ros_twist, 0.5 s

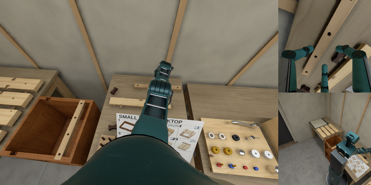R 683 -190 85, 0 0 -100, -99 12 0, 71, tips 0 -44 152, 38 22 152, -38 22 152. Base. Camera 102 -4 792, 58 -3 -82, -6 -100 0

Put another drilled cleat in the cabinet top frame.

twist: {linear: {x: -0.001, y: 0.000, z: -0.082}, angular: {x: 0.00, y: 0.00, z: 0.00}}
gripper: {position: 0.071}
thumb: {thumb_x: 0.000, thumb_y: 0.000, thumb_z: 0.000}
index: {index_x: 0.000, index_y: 0.000, index_z: 0.000}
middle: {middle_x: 0.000, middle_y: 0.000, middle_z: 0.000}
cmd_vel: {linear: {x: 0.000, y: 0.000}, angular: {z: 0.000}}
